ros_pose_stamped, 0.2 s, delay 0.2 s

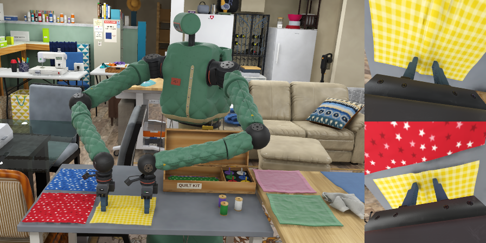R 876 -20 13, 0 0 -100, -89 -45 0, 38. L 798 152 13, 0 0 -100, -89 -45 0, 38. Base. Camera 2055 880 836, -87 -40 -28, -43 90 5
right_pose: {position: {x: 0.8759, y: -0.0198, z: 0.0131}, orientation: {x: -0.852, y: 0.523, z: 0.001, w: 0.001}}
right_gripper: {position: 0.0380}
left_pose: {position: {x: 0.7983, y: 0.1521, z: 0.0131}, orientation: {x: -0.852, y: 0.524, z: 0.002, w: 0.001}}
left_gripper: {position: 0.0379}
base: {forward: 0.0000, left: 0.0000, turn_left: 0.000}

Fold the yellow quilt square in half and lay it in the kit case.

right_pose: {position: {x: 0.8756, y: -0.0199, z: 0.0097}, orientation: {x: -0.852, y: 0.524, z: 0.002, w: 0.001}}
right_gripper: {position: 0.0294}
left_pose: {position: {x: 0.7973, y: 0.1523, z: 0.0096}, orientation: {x: -0.852, y: 0.524, z: 0.002, w: 0.000}}
left_gripper: {position: 0.0292}
